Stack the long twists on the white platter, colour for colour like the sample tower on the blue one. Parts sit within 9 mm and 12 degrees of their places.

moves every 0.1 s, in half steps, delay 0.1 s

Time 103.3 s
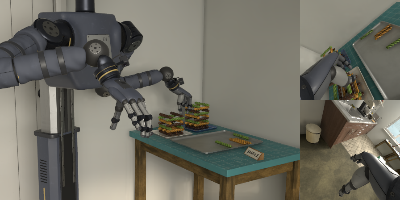C510 R483569525500600500582500443096t515488623i521606624m504606625r487607622l472604602e384536525 L545609776500600499415499447010t515471624i515435625m507457570r490459564l478460557e450574744

L598534452m500500502l501500501
L598536454502502498500m500500502r500501501
L598536454m500500502r500501501
L598536454m499500502l500501501
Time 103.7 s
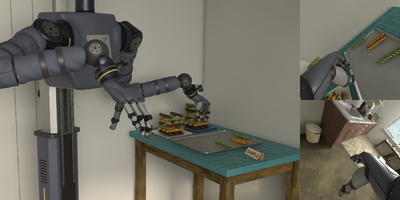C510 R483570525500600500582500443096t515488623i521606624m504606625r487607622l472604602e384536525 L566616765500600500415500448010t515471624i515435625m507457572r490459566l479460559e469580742

L596536454
L596538454500502500500m500499501
L590536457
L582532460
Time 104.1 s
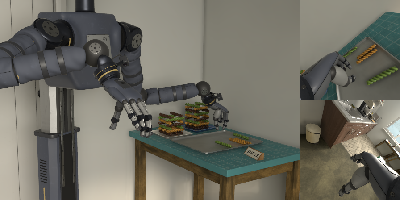C510 R483570525500600500582500443096t515488623i521606624m504606625r487607622l472604602e384536525 L587625755500600500414500449010t515471624i515435625m506457574r490460566l478461559e488582736

L565524467
L546516477
L525508487
hold
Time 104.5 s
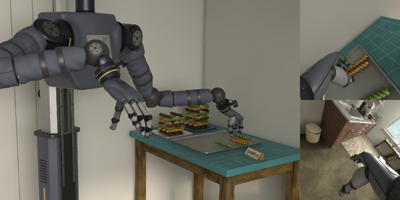C510 R483570524500600500582500443096t515488623i521606624m504606625r487607622l472604602e384536525 L600629749500600500414500449010t515471624i515435625m507456574r490460566l478461559e499581731

hold
hold
L498514500
L500526500500498500500
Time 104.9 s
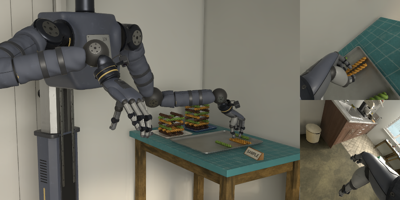C510 R483569525500600500582500443096t515488623i521606624m504606625r487607622l472604602e384536525 L600630749500600500414500449010t515471624i515435625m507456574r490460566l478461559e499582731

L500524502
L502516502
L502514502
L502512502t500497500i500503500
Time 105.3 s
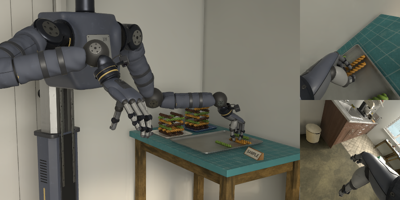C510 R483570525500600500582500443096t515488623i521606624m504606625r487607622l472604602e384536525 L601634749500600500415500448010t515471624i515436625m507456574r490460566l478461559e499582730

L502508502t500496500i499499500
L502504502
L500502500t500496500i500498500
L500500500
